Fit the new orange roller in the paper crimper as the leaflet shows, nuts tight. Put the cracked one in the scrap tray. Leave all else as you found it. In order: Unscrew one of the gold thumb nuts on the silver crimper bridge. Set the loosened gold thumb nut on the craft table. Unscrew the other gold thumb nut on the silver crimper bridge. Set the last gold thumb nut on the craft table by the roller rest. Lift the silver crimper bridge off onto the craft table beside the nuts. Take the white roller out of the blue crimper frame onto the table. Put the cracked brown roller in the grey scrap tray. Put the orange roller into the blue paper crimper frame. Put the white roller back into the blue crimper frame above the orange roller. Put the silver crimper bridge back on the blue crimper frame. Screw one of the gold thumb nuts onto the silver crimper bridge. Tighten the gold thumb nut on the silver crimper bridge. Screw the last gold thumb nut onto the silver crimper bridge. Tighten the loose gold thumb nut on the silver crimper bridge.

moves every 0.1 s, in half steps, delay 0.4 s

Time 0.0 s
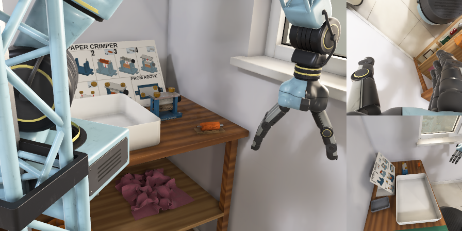C521 R576593447500600501407500536152t500408676i530590678m500590678r470590678e509439405

hold
R495500507500504500500t500503500i500497500m500497500r500497500
R485498519500512500500t500507500i500493500m500493500r500493500
R471498536500526500500t500510500i500490500m500490500r500490500
R461498550500540500500t500510499i500490499m500490499r500490499
R455498560500548500500t500509499i500490499m500490499r500490499
R456498562500552500500t500507500i500490500m500490500r500490500
R455498560500554500500t500507500i500490500m500490500r500490500
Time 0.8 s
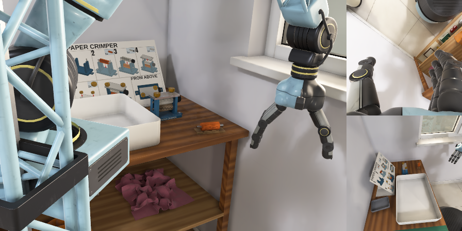C521 R573593451500600501411500545145t500415677i530583679m500583679r470583679e507438408

R453498561500556500500t500507500i500489500m500489500r500489500
R453496561500556500500t500507500i500489500m500489500r500489500
R454496563500554500500t500508499i500489500m500489500r500489500
R456498562501554502500t500508499i500489500m500489500r500489500
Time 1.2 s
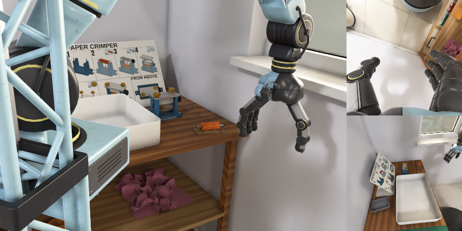C521 R564592463500600501433500574122t500424676i530570678m500570678r470570678e501437418

R453498561501554502500t500509500i500489500m500489500r500489500
R453498561498556501500t500509500i500489500m500489500r500489500
R453498561498556501500t500510500i500489500m500489500r500489500
R454498563500554500500t500511500i500488500m500488500r500488500
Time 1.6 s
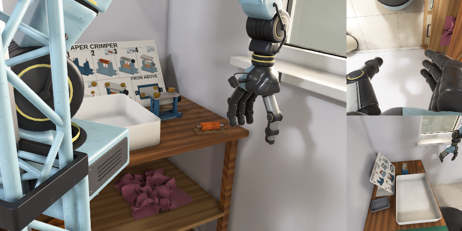C521 R554592477501600501468499595099t500433676i530556678m500556678r470556678e494436428

R455498560500554500500t500510500i500488500m500488500r500488500
R453496561500556500500t500510500i500489500m500489500r500489500
R453498561500556500500t500511500i500495500m500495500r500495500
R455498560500554500500t500511500i500496500m500496500r500496500
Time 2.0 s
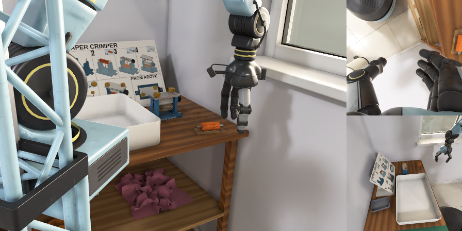C521 R544591490500600500509500600076t500444676i530543678m500543678r470543678e487436438

R455498560500554500500t500512500
R454498563502556499500t500501500i500499500m500499500r500499500
R454496563502556499500t500509498i500494499m500494499r500494499
R453496561500554500500t500502500i500499500m500499500r500499500
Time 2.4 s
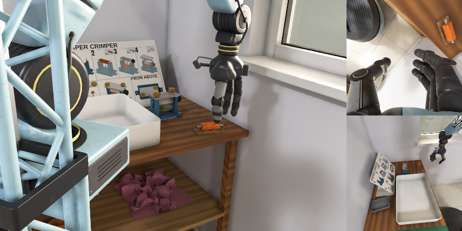C521 R535591502500600500548500588054t500456676i530533678m500533678r470533678e479437446

R455498560500554500500t500505500i500501500m500501500r500501500
R455498560500556500500t500505500i500499500m500499500r500499500
R455498560500556500500t500513497i500494499m500494499r500494499
R453498561500554500500t500501500i500501500m500501500r500501500
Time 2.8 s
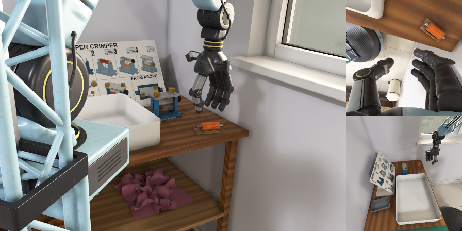C521 R525590515500600500579500562043t500463675i530529678m500529678r470529678e470439455

R453498561500554500500
R453498561500556500500
R455498560500556500500
R456498562502556499500
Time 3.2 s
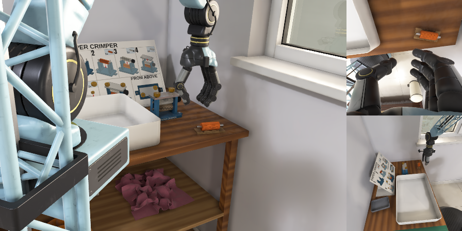C521 R516590528500600500597500525033t500471674i530527677m500527677r470527677e461442463

R455498560500554500500
R453498561500554500500
R453498561499556498500
R453498561501556497500
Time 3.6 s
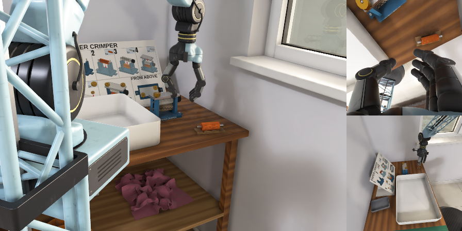C521 R506589541500600500599500484041t500467676i530531678m500531678r470531678e452446471

R455498560500556500500e446534535
R458498561500556500500e450536533
R457500559500554500500e455534531
R458500554502554499500
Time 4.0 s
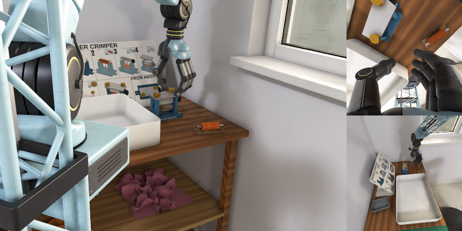C521 R496589554500600500584500447041t500466676i530531678m500531678r470531678e441452478

R467498545502556499500
R474498536500554500500
R482500525500552500500
R489500517500542500500
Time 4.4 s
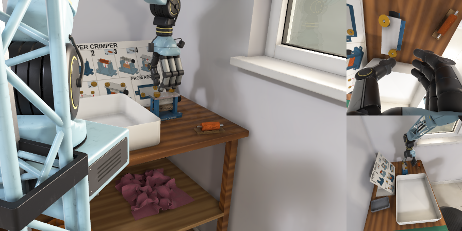C521 R487589567500600500556500417042t500466676i530531678m500531678r470531678e432459485

R491500509500528500500
R497500504500516500500
hold
R500498500
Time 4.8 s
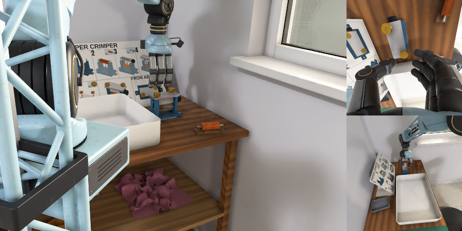C521 R483588573500600500523500403042t500466676i530531678m500531678r470531678e426464488

hold
hold
R500502500
R506516499
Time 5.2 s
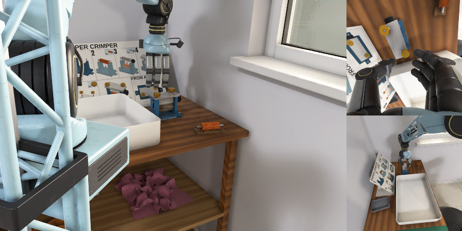C521 R483588573500600500516500401042t500466676i530531678m500531678r470531678e425465489

R512530496t500505499i500498500m500498500r500498500
R512544496t500501500i500499500m500499500r500499500
R507546496t500503500i500499500m500499500r500499500
R504538498t500511497i500494499m500494499r500494499
R502522499t500502500i500498500m500498500r500498500
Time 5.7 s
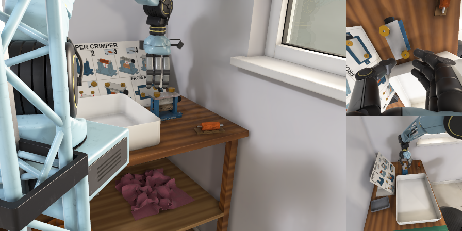C521 R484591573500600500516500401041t500467675i530531678m500531678r470531678e426466490

R499510498t500503501i500495501m500495501r500495501
Rt500501502i500497501m500497501r500497501
Rt500503501i500496500m500496500r500496500
Rt500504500i500495500m500495500r500495500
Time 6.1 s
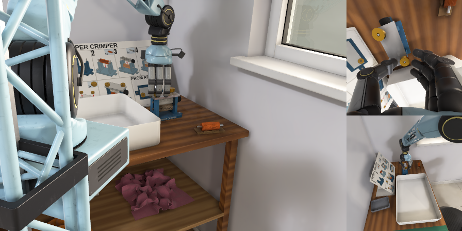C521 R485599573500600500516500401030t500474674i530527677m500527677r470527677e427470492

Rt500508498i500495499m500495499r500495499
R500500500500494500500t500518493i500491497m500490497r500491497
R500500500500470500500t500524490i500488496m500486495r500488496
R502500499500442500500t500519492i500492497m500487496r500492497
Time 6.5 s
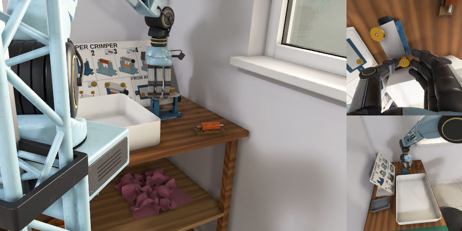C521 R485600573500600500516500401026t500475676i530523678m500524678r470523678e427470492

R501498497500420500500t500516494i500496499m500485496r500496499
R503498496501406502500t500511496i500501501m500488497r500501501
R503498496501402502500t500508497i500503501m500490497r500503501
R505498497501400502500t500506499i500504502m500491498r500504502
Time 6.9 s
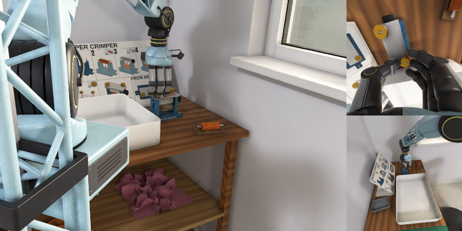C521 R484600573500600500536500407021t500480675i530512675m500524678r470512675e429469492

R504498498501400502500t500504499i500505502m500492498r500505502
R504498500501400502500t500503499m500493498
R504498500501402502500t500503499i500503501r500503501
R504498500501402502500t500503499m500495499
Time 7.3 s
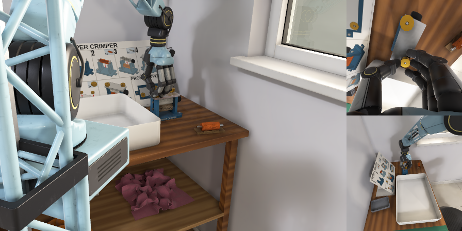C521 R484600573500600499587500451022t500479675i530514676m500524679r470514676e437465490

R503498501501400502500
R503498501500400500500t500505498m500495499
R503498501500402500500
R503500501501400502500
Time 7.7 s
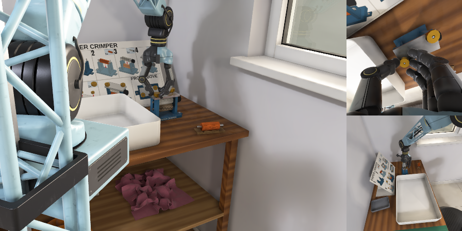C521 R484600573500600500598500520023t500476676i530518677m500523678r470518677e446463487

R504498500501398502500t500507498
R504498500501398502500t500508498
R503498501501398502500i500499499m500495498r500499499
R504498503500396500500
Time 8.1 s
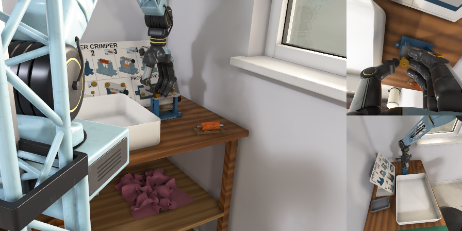C521 R484600573500600499560500580023t500476676i530518677m500522678r470518677e455461485

R504498503500396500500
R504498503501396502500
R504498503501398502500
R504498503501400502500t500508497
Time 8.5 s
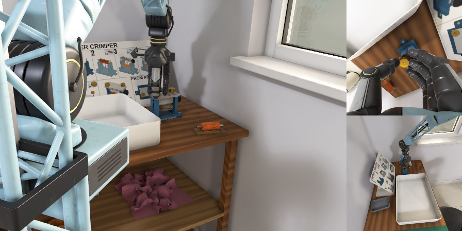C521 R484600572500600500490500599023t500476676i530517677m500522678r470517677e464461482

R502498504500402500500
R502498504500402500500t500506498i500501501r500501501
R502498504501400502500t500506498m500493498
R502498504501400502500t500507498i500500501r500500501
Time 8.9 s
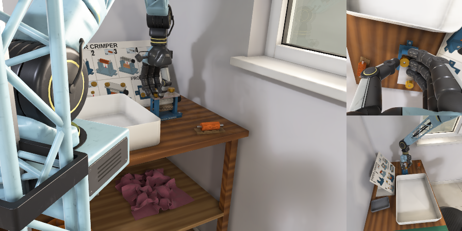C521 R484599572500600499425500567023t500477676i530517676m500523678r470517676e474462480

R502498504500400500500i500499500r500499500
R502498504500402500500t500506498m500492498
R501498502501402502500t500504499m500493499
R501498502501410502500t500502499m500497499
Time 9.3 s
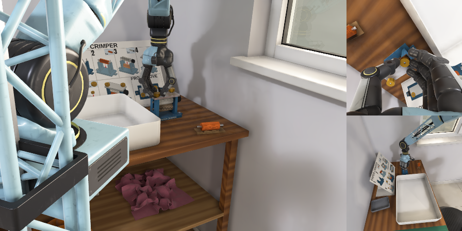C521 R485599572500600500400500501023t500478676i530518677m500524679r470518677e483464478

R501498502500422500500t500499500i500501500m500499500r500501500
R500498500500448500500m500500499
R500498500500476500500t500499500i500502500m500500499r500502500
R502500499500514500500t500498500i500502500m500500499r500502500
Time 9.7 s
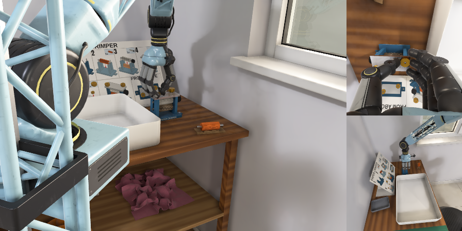C521 R485599573500600500423500436023t500478676i530517677m500525679r470517677e491467476

R500500500500550500500t500497500i500503500m500501500r500503500
R500500500502576499500t500494500i500507500m500505500r500507500
R500500500502590499500t500494500i500508500m500506499r500508500
R497500499500596500500t500495500m500503499
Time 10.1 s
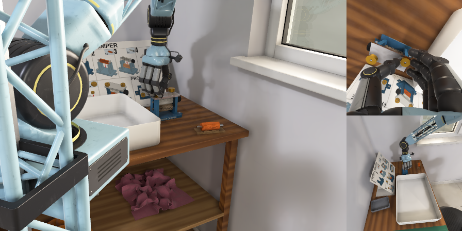C521 R485599573500600500436500423027t500477676i530519677m500527679r470519677e493469475

R499500498500598500500i500504501m500500499r500504501
R500498500500598500500m500498500
R500500500500598500500m500498500
R500500500500598500500
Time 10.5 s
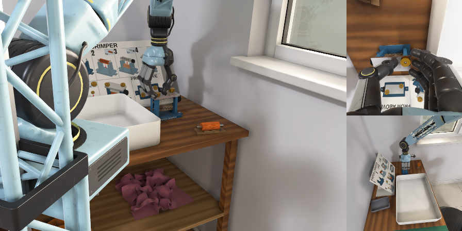C521 R485599573500600500403500474037t500471676i530526677m500531678r470526677e486465477

R499500498499598498500m500499500
R500498500499596498500
R500500500500598500500
R500500500500600500500
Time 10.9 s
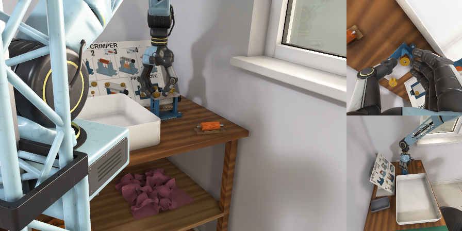C521 R485599573500600500410500544037t500470676i530528678m500529678r470528678e477462479

R499500498500602500500
R498500501499602498500
R499500498499602498500
R500500500499602498500
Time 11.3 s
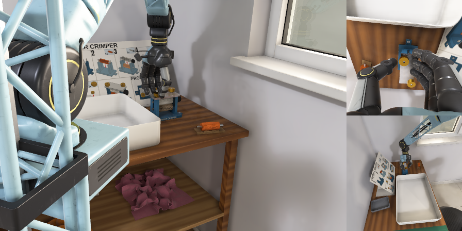C521 R485599573499600500462500593036t500469676i530528678m500529678r470528678e468461481

R500500500500602500500
R500500500502600499500
R499500498501598497500
R499500498499596498500e448508514
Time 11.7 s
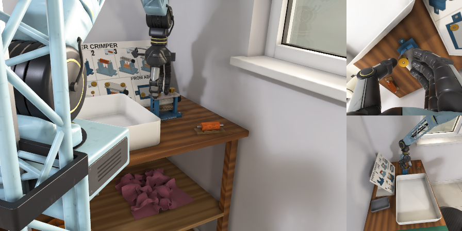C521 R485599573500600500536500593036t500469676i530528678m500529678r470528678e459461484

R500502500500596500500
R500502500500598500500
R499500498499598498500
R498500501499598498500
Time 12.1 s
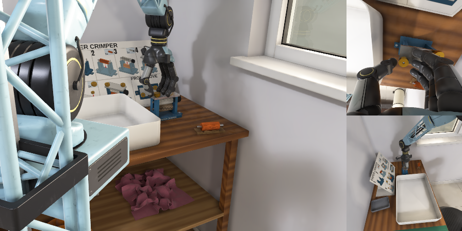C521 R485599573500600500589500546036t500469676i530528678m500529678r470528678e449462486

R498500501499598498500
R502500499500598500500
R500500500500596500500
R500500500499596498500
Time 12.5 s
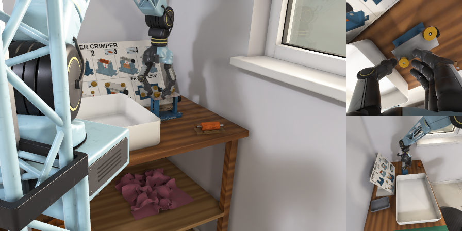C521 R484599573500600500597500476036t500469676i530528678m500529678r470528678e440464489

R500500500499592498500t500503500i500497500m500498500r500496500
R500502500499584498500t500505500i500495500m500496500r500495500
R502502499499562498500i500495500m500496500r500495500
R500500500500532500500t500505500i500495500m500496500r500495500
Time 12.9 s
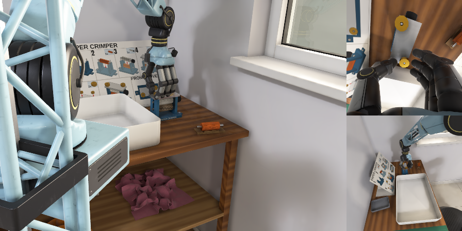C521 R485599573499600500558500418036t500469676i530528678m500529678r470528678e432467491

Rt500505500i500496500m500496500r500496500
Rm500496500
Rm500499500
R500500500500486500500t500509497i500496499m500496499r500496499
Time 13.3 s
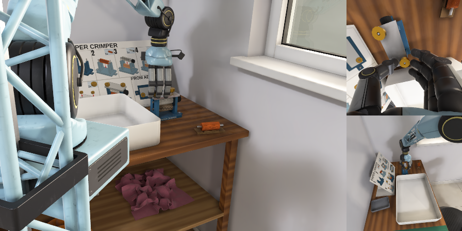C521 R485600573500600500516500401028t500474676i530523678m500525678r470523678e427470492

R499500498500458500500t500514494i500493497m500493497r500493497
R499500498500430500500t500512495i500495498r500494498
R501500497500412500500t500510497i500496499m500492498
R501498497500404500500t500508497i500499500
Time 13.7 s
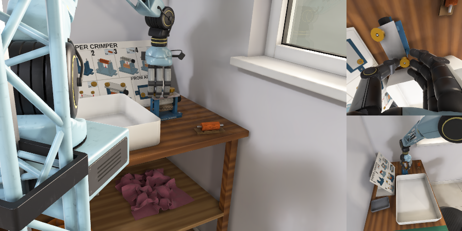C521 R485599573500600500519500402024t500477676i530520678m500524678r470520678e427470492

R504498498501402502500
R504498498501402502500t500507498i500501501m500493499r500501501
R504498498501400502500t500506499
R504498498500400500500t500505499i500501501m500494499r500502501
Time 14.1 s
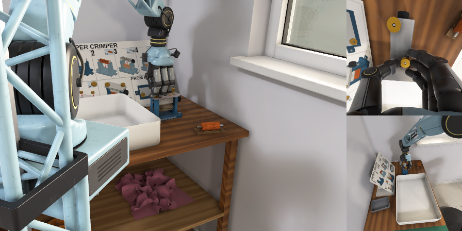C521 R484600573500600500570500429022t500479675i530514676m500524678r470514676e434467490

R504498500501402502500t500504498i500501500m500496498
R504498500501402502500t500504499i500502501m500497499r500502501
R504498500501400502500t500502499r500502500e537492489
R503498501500400500500t500503499i500502500r500502500
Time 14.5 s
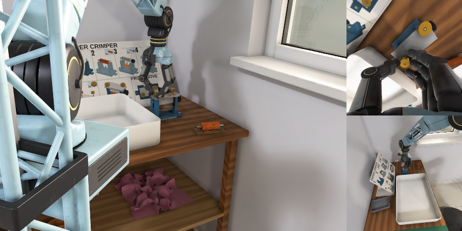C521 R484600573500600500600500492023t500478676i530515677m500524678r470515677e443463488

R503500501500402500500m500498500
R504498500501400502500t500504499i500501500
R504498500501398502500t500507498i500499500m500497499r500499500
R504498500500398500500t500508498r500498500
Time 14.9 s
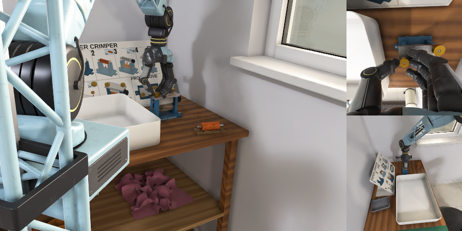C521 R484599573500600500580500560024t500476676i530517678m500523678r470517677e450462486

R504498503500398500500
R504498503501396502500r500499500
R504498503501396502500t500506498
R504498503500398500500t500505498i500501500m500498499r500501500
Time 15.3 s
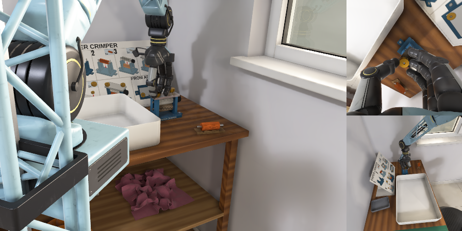C521 R484599572500600500519500598023t500476676i530517677m500523678r470517677e459461483

R504498503500400500500t500504498r500502500
R502498504500400500500t500503499m500498500
R502498504501402502500t500504499r500501500
R502498504501402502500t500506498i500499500m500496499r500499500
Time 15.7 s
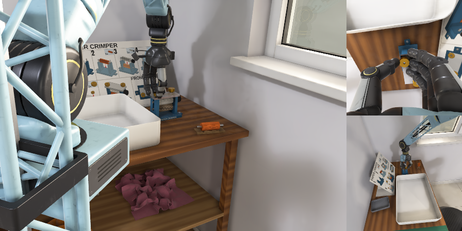C521 R484599572500600500447500585023t500476676i530517677m500523678r470516677e469461481

R501500502500402500500t500507498m500495499r500498500
R501500502500402500500
R500498500500402500500t500505499
R502500499500402500500t500504499m500495499
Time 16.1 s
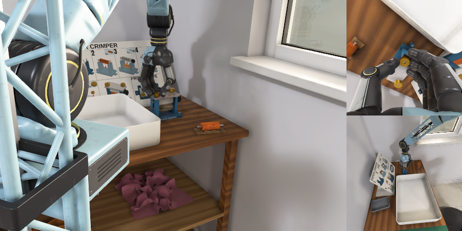C521 R485599573500600500404500529024t500477676i530518677m500524679r470518677e478463479

R499500498498404501500t500502499m500497499r500501500
R500500500498416501500t500501500m500499500r500501500
R502500499500432500500t500500499m500500499
R502500499500460500500t500499500i500501500m500500499
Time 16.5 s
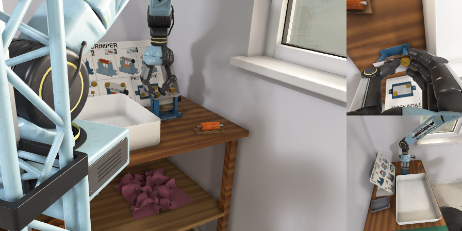C521 R485599573500600500409500459024t500478676i530517677m500525679r470516677e487465477

R500500500500490500500i500502500m500500499r500501500
R500500500500528500500t500498500m500501500r500502500
R499498498500560500500t500496500i500504500m500503500r500504500
R499498498500584500500t500493500i500509500m500507500r500510500
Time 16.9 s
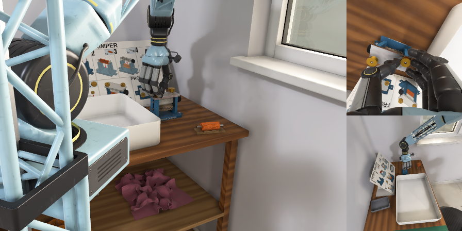C521 R485599573500600500439500421026t500477676i530517677m500526679r470517677e493468476

R498500501502594499500i500509501m500505500
R500500500502598499500m500501500r500507501
R500500500500598500500t500498500m500498499
R500500500500598500500i500502500m500497499
